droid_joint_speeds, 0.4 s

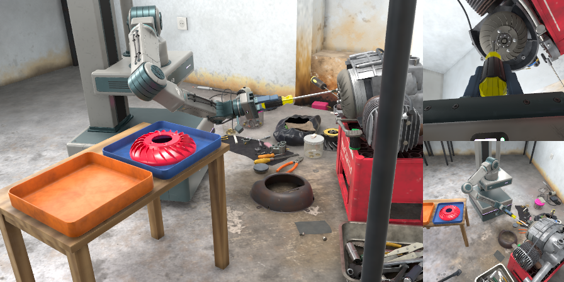R joints 73 105 42 120 -68 -69 73, 554 -54 395, 98 13 18, 7 59 -80, 31. Torso joints 123. Base. Camera 746 -1589 952, -25 87 -42, 97 25 -6

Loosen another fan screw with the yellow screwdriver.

[-0.01, 0.01, 0.01, 0.01, 0.01, 0.00, 0.04, 0.81, 0.000, 0.000, 0.000, 0.000]
